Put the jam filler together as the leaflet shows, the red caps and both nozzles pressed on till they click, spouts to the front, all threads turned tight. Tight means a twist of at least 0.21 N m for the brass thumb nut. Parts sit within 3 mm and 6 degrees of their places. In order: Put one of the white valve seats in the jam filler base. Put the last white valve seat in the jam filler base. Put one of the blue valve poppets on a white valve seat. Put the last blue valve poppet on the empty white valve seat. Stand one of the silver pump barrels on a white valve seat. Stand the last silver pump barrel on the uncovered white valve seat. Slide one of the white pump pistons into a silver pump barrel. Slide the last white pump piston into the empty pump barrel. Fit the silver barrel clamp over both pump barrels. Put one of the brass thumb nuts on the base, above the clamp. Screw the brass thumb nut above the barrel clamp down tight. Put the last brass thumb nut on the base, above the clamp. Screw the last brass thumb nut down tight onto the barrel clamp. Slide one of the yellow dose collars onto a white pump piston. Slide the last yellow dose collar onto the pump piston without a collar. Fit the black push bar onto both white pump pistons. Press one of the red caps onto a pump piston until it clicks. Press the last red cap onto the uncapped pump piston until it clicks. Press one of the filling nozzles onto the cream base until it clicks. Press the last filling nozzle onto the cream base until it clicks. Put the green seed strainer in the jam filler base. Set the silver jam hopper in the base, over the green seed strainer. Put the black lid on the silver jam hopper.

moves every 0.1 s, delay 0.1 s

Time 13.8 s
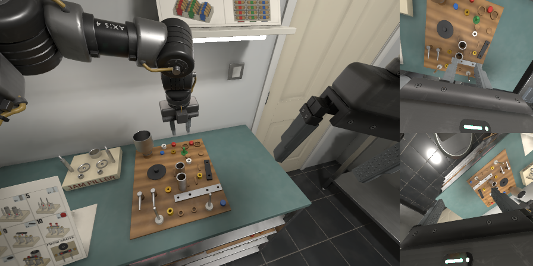C540 R544547284484598510403482515110e621489274 L483589355495598517595500530040e436506310 E498540

E529508
E558516
E581522
E584522
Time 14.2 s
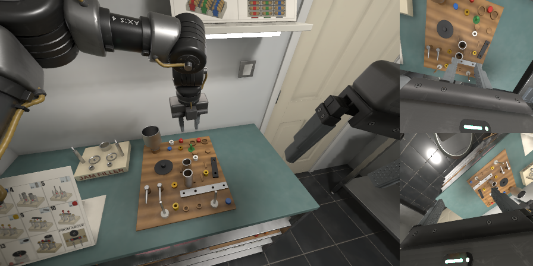C541 R549546280485598512405482525110e624489263 L495588356497598517598500521040e444505316 E503541

E564517
hold
hold
hold
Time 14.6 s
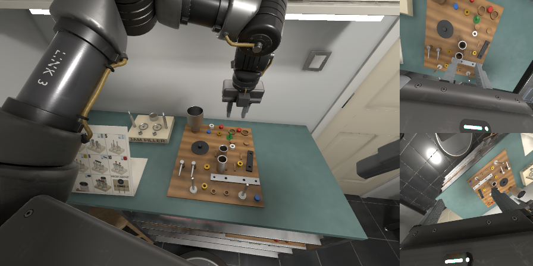C546 R562544265489598516416482552110e629487226 L533586353502598517600500491040e473504330 E520546

hold
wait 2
L500501501
L502508505500502500500
L505517510500503500500
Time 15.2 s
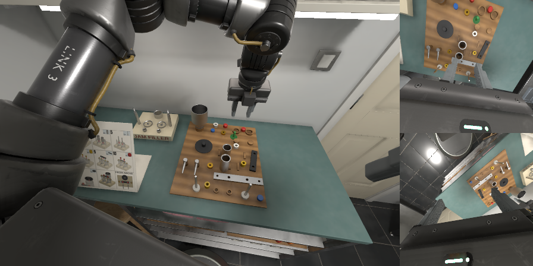C546 R563544264489598516417482553110e629487223 L536587352502598517599500489040e475504330 E521546

L509527517500505500500
L512535522500507500500
L513542525500509500500
L514545526500510500500
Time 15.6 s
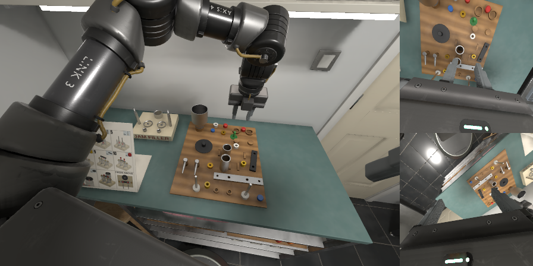C546 R563544264489598516417482553110e629487223 L539597359503599517598500482040e479511333 E521546

L514548527501510500500
L514549526501509499500
L512550523501508499500
L510552520500507499500
